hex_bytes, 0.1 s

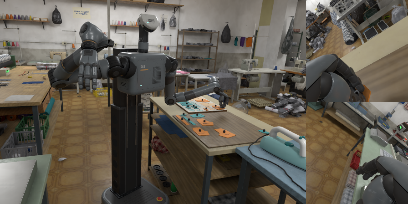R -231 184 870, 0 100 0, 13 0 -99, 96, tips 17 -13 122, 29 106 123, 6 107 125, -18 107 121. L 573 503 1698, 0 100 0, -88 0 -48, 4, tips 17 -36 123, 24 -55 124, 6 -57 124, -14 -42 57. Base. Camera 583, 1 28 96, 100 -4 0

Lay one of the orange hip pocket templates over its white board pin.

8008008008008008000008008008008008008008008008008008008007377FC7FF7FD80A8DFFFF800800800800800800800800800800800800800800800
